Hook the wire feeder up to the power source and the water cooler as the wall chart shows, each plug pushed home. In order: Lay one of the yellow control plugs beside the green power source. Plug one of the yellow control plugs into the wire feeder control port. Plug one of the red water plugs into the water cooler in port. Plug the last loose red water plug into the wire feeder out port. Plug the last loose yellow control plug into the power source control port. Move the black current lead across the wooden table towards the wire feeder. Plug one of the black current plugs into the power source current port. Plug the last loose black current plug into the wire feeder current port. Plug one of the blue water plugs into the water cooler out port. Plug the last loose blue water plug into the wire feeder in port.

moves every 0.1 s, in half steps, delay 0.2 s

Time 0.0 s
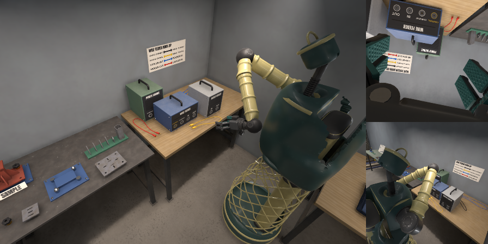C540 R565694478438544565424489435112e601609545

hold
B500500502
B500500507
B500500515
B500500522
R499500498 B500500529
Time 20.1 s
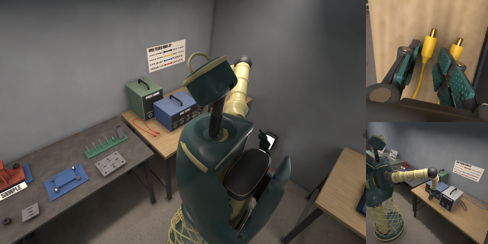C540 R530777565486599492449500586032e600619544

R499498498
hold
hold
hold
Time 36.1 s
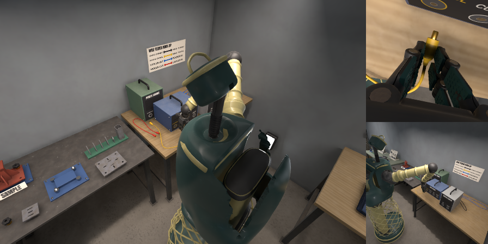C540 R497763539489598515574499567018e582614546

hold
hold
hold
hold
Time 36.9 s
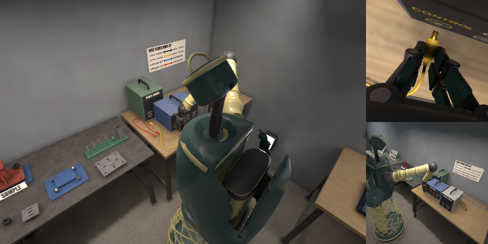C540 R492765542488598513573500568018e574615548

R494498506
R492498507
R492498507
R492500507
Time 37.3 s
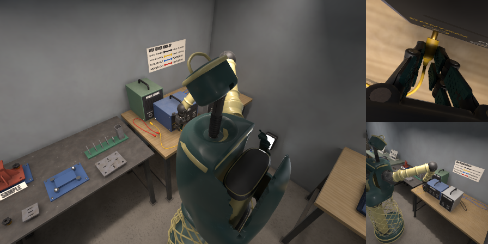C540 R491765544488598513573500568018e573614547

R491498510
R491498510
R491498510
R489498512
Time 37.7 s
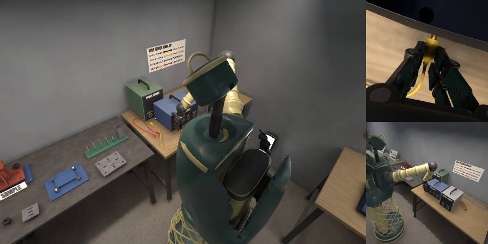C540 R489765545488599513573500568018e571614547

R486500515e501506502
R486500515
R498500501500500500500
hold
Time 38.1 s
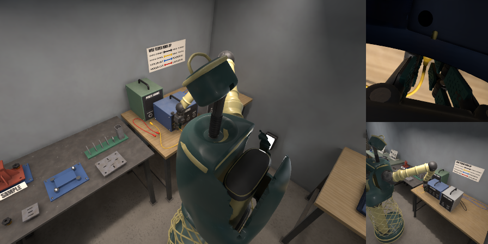C540 R488765546489599512573500568018e570614547

R498500501503500501500
R498500501
hold
hold
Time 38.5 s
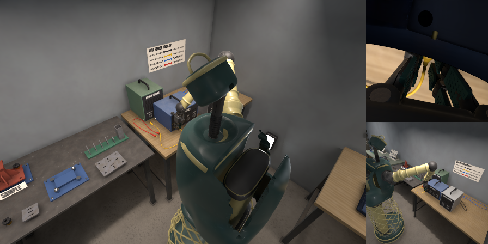C540 R488765546489599512573500568018e570614547

R498500501501500502500
R499498498
R503498497
hold
hold
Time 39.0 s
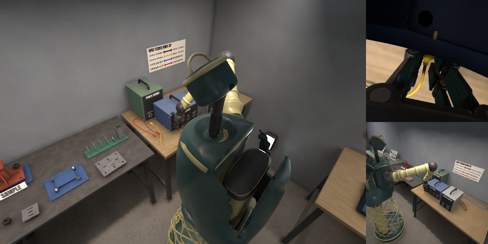C540 R488765546488599513573500568018e571614547

R499498498
hold
hold
hold
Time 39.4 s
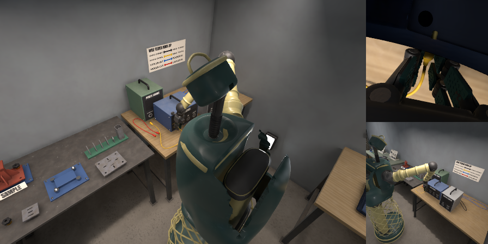C540 R488765546488598513573500568018e571614547

R501498497500500500517
hold
hold
hold
R499490498
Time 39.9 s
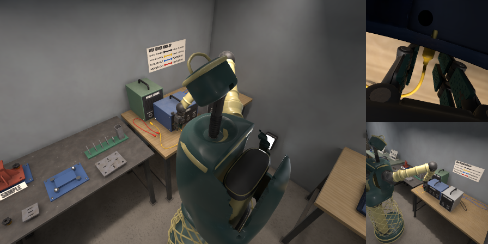C540 R489765546488598513573500568035e571614547

R504462494
R509436482500502500500
R514422455500504500500e541454473
R497432436500512500503e516460478
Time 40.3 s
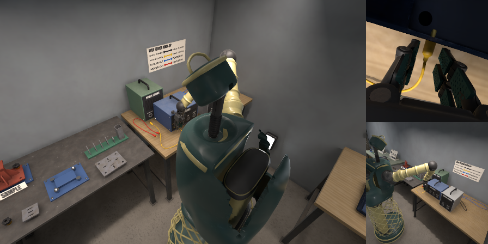C540 R489759545488598513573500568035e573612546

R452460428499528498500e444474492
R412488429499544498508e382488501
R393500429499552498500e355494497
R398500431499548498505e359498491
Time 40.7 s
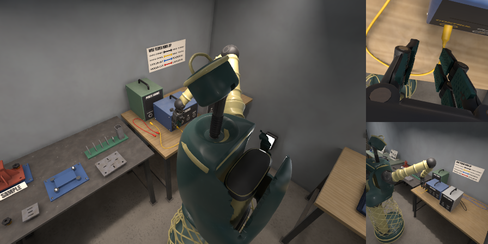C540 R484747531490598515583501556041e573603542

R415498436500538500500e381502486
R436498450501526502500e415502487
R467500478499512503500
R490500497
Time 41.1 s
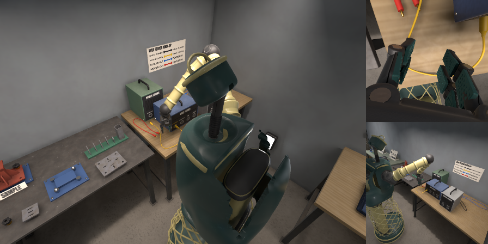C540 R463747517496598518597499525050e543602540

R500498500
R501498497500500500500
R499500498
R500500500
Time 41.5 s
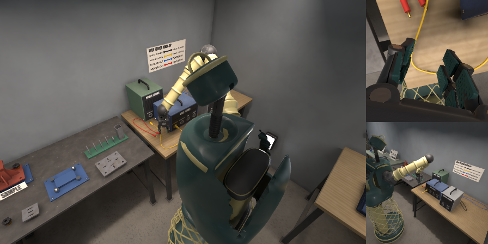C540 R460747516496598517597500522050e538603539

R503502501500502500500
R505504502499506498500
R507508502496508495500e490498495
R509512501496512493500e483496493
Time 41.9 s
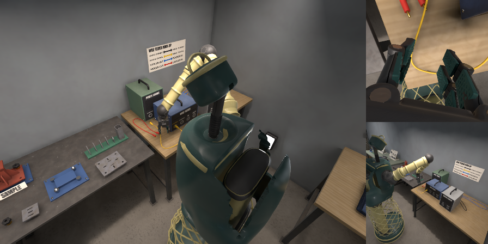C540 R461748516497598517598500521050e538603539

R511514502497518491500e478496493
R513516502495522491500e473496490
R518518502494526489500e468494488
R518518504495530487500e464494487
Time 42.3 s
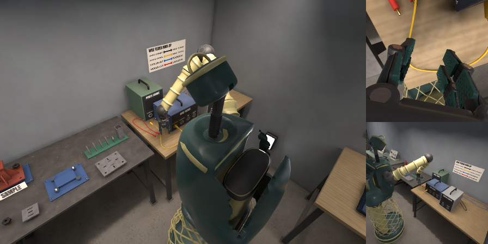C540 R463750516504599514599495510050e534602538

R516520503495534487500e461496484
R516520503495538485500e458496483
R514518504495540485500e453496480
R512518504497544486500e450494477
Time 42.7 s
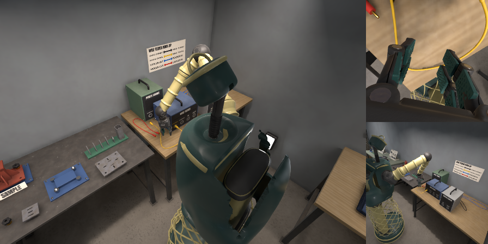C540 R467755517516598507598485486050e527601535

R508516506497546486500e449496475
R503514508499548485500e448498473
R496514508500550487500e446498472
R493512509502552489500e445498470
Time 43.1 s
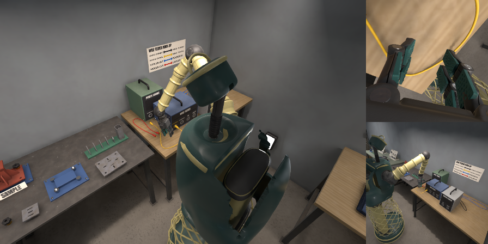C540 R469759518528596497585474454050e516600530

R487510511505552490500e447498468
R479510513506552492500e446500466
R474508515506552494500e445500464
R468506517507552496500e448502465
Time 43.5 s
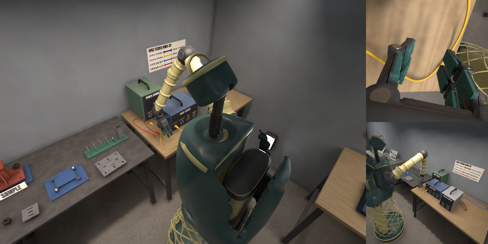C540 R467762521532594487558470424050e504600524

R463504517508550497500e452502464
R458502519510548499500e453502463
R455502522511546501500e453504463
R453500525509544501500e456504464
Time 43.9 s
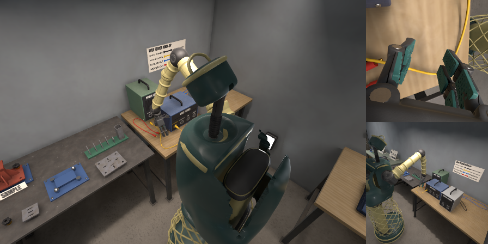C540 R459763524529594480523473406050e492600516

R453500523510540503500e460504465
R451498523510538505500e463506466
R453496523508536506500e466506469
R454496520508532506500e471504472
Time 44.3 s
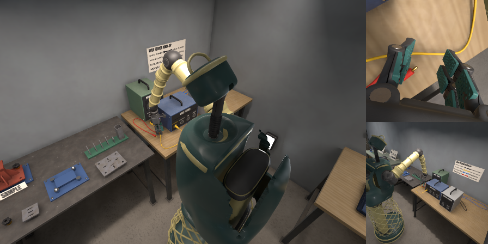C540 R449763530520595478491480402050e482601508

R456496519508526506500e474506473
R462494517506524506500e477504476
R465492514504520505500e481504481
R471494514504516505500e487504486
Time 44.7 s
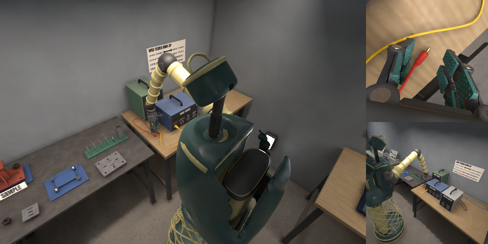C540 R439762534512597480469485406050e476603502

R478496510504512505500e489502487
R485496505503510503500e492500490
R492498503
R498500501
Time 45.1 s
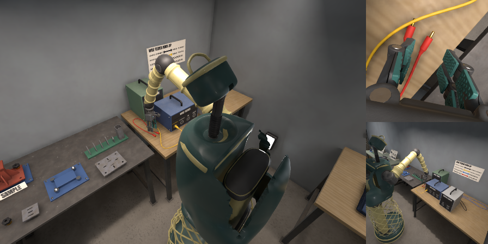C540 R433761537506598481458486410050e472604498

hold
hold
hold
R499518496499506498487
R498538494499512498480
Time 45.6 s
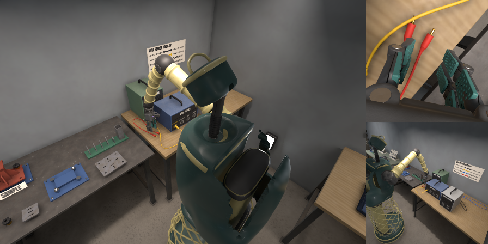C540 R432761537506598482457486411050e472604497

R496552495499514498500
R497554497499514498500
R501544496499510498500
R499528498
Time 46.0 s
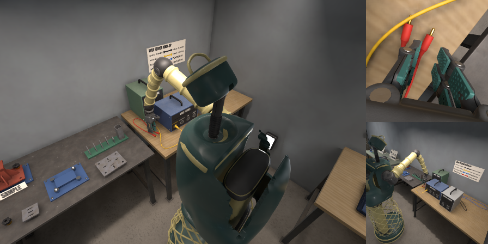C540 R432768536506598481451486414030e469610498

R500518500
R500514500
hold
R501502497
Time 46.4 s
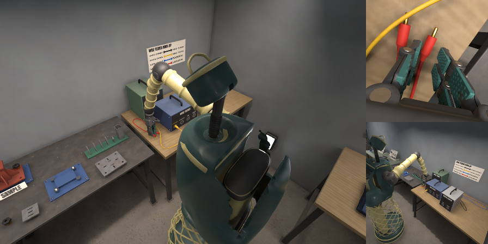C540 R431776536506598480447486417030e467616500

R501500497500500500470
hold
R500500500
hold
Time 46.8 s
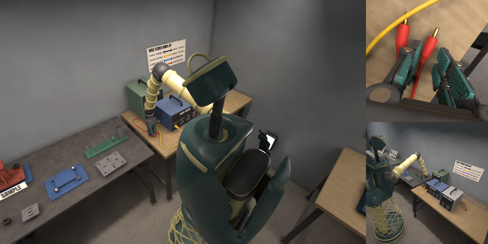C540 R432777536506598480447486416030e466616500

hold
hold
R500500500500500500514
R500500500500500500510
hold
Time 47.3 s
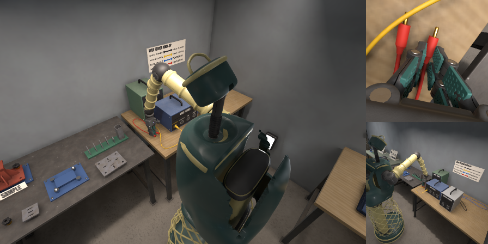C540 R432777536506598480447486417014e466617500

hold
R499500498506496498500
R499500496516486497500
R496500495516484497500
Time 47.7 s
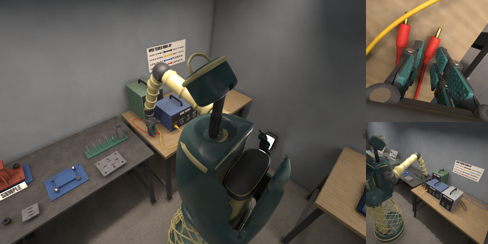C540 R432777536506598480447486417024e466617500

R497500497509492497500
R501504502
R503508501500500500500
R500506500
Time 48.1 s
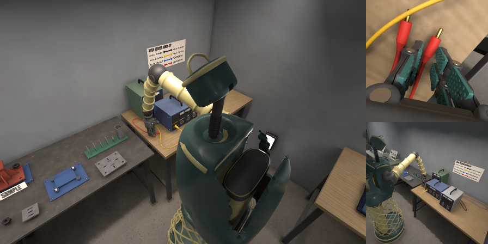C540 R431777535509599490454495412024e462616493

R499500498
hold
hold
hold
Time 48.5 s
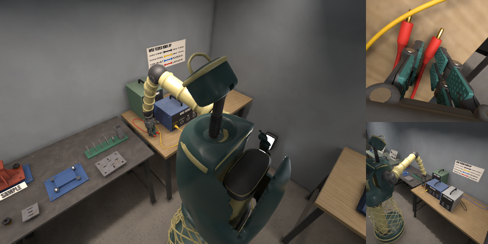C540 R431778536509599490454495411024e461616493

hold
hold
R499500498500500500476
hold
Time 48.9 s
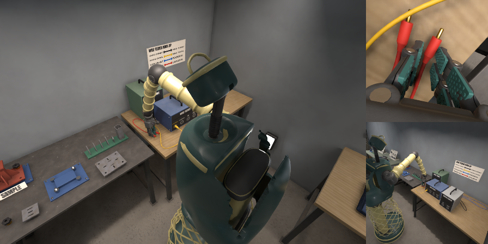C540 R431778536509599490454495411024e461616493

hold
R500500500
hold
hold
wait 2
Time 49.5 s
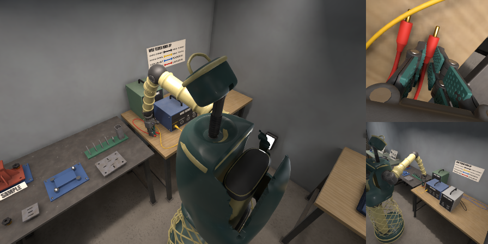C540 R431778536509599490454495412015e461616493

hold
R501500502
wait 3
R501476497
R502448495500498500500
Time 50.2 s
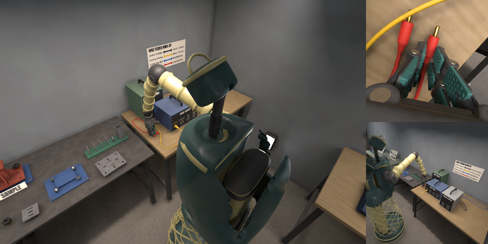C540 R431778536509599490454495412015e461616493

R512422485504486501500
R528412476509470501500
R553428469512454504500
R575454466513442506500
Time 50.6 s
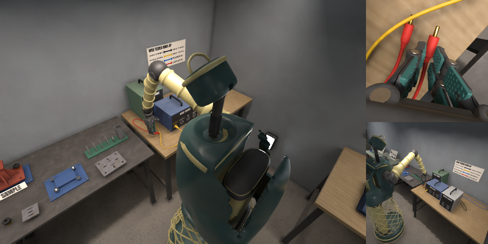C540 R432770535509599490456495411015e463607489

R587476470513438508500
R588486474514438510500
R590488471512438511500
R591488471510440511500
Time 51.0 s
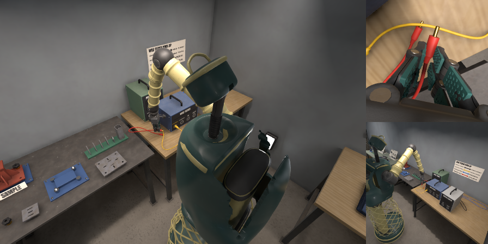C540 R448756528504600505498505400015e473589484

R586488473506452511500
R572490475503466509500
R542496486501480504500
R513500494500494500500
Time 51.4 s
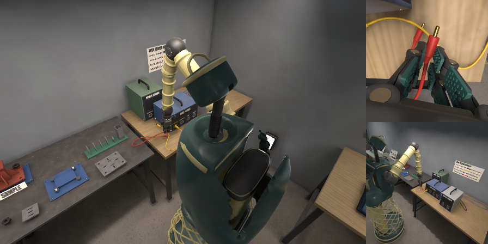C540 R467754522491599513539515409015e490580494

R499500498
hold
hold
hold
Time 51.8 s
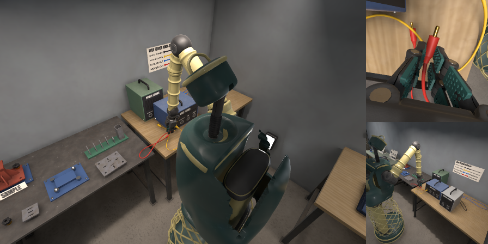C540 R472753520488599512547517413015e495578497

R501498504500498500500
R504496507502494499500
R510492511501492497500
R516490516499488498500
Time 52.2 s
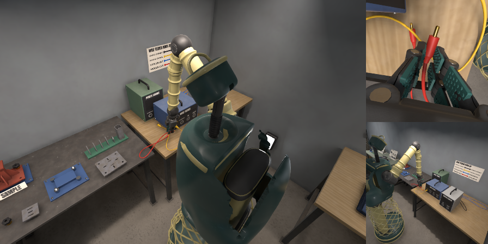C540 R473753520488599512547516414015e495578497

R518488521499484498500
R524488526501482496500
R529486530500480494500
R534486533501478496500
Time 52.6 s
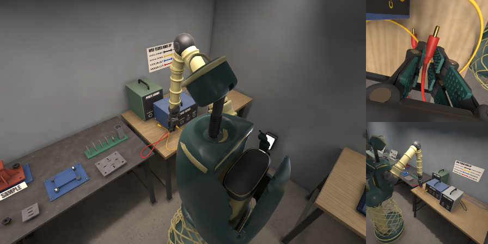C540 R476751524488599511556516418015e500576500

R541486534502476495500
R547488539502472493500e554492528
R550488540502470493500e565494535
R560490545504468492500e572496537
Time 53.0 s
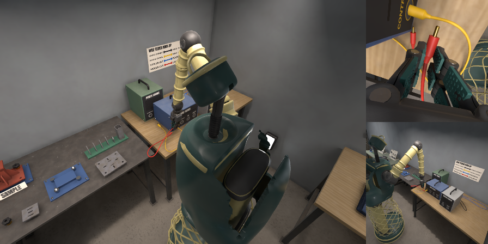C540 R484748531490599510569514429015e508574504

R563494542502468493500e571498535
R563496542504468492500e566500532
R562498540504468492500e569504533
R562502540504470492500e570506531
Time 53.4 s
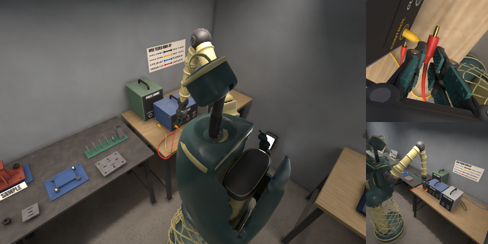C540 R496746540493599510584511448015e524573512

R562504538506470494500e572510530
R561506536506472494500e574512530
R555508532504474494500e570514526
R548508528505478496500e572518524
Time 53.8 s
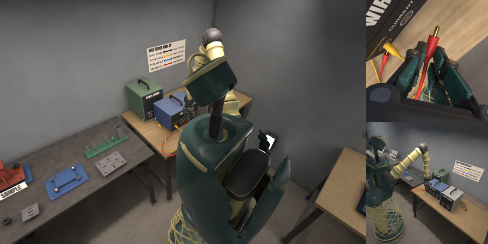C540 R510747549495599512595508470015e541575520

R539508522503480497500e571518522
R536508517503484497500e566518520
R531508517503486497500e563518516
R526508514503486497500e558520514
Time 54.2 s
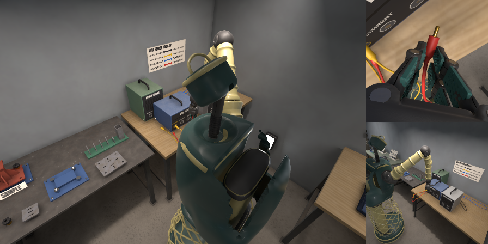C540 R521749556496599514599506487015e559579526

R524506513503488497500e553518513
R521506512502490499500e548516509
R520506510502490499500e541516507
R518506509502490499500e534514505
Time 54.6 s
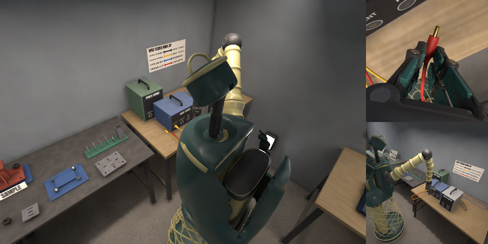C540 R528751560497599516600504498015e572583529

R513504508502492499500e525510506
R510502505e516508503
R505500502501498497500e509504501
Re504502501
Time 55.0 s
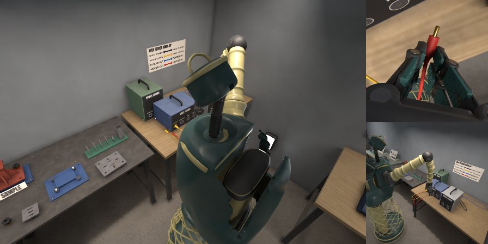C540 R532752562496599516600504505015e580586530

hold
R499500498
hold
hold
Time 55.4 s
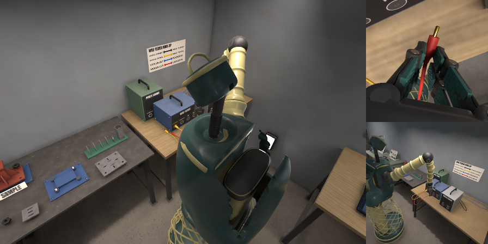C540 R533752563497598517600502506015e581587531

R529498509501496502500
R558500522503492501500
R573502528510486499500e547500490
R578502530519480493500e575512489
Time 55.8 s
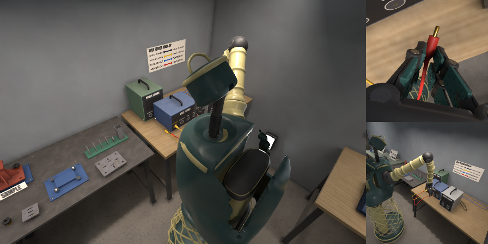C540 R535752563496598517600502508015e583587530

R581500533522476490500e599522487
R594502540524468483500e594524484
R604504543523464480500e567516485
R589506537507468485500e506492492
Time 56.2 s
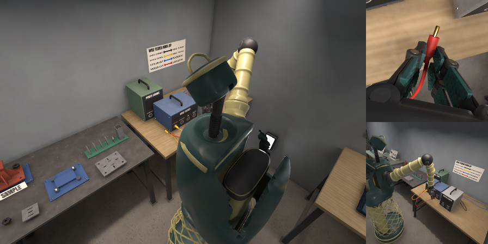C540 R552753570496596527598498522015e599589527

R568504532490472491500e434472506
R559504530483476493500e373468518
R551506531484478497500e345484530
R538514536484478501500e357514539
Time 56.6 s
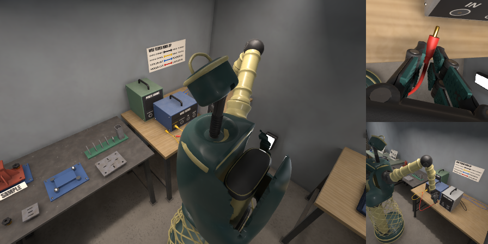C540 R572754579498595532588487545015e601588526

R529520541484480501500e389540545
R531528542480480503500e414556546
R519534544484486503500e444558540
R497538541492494503500
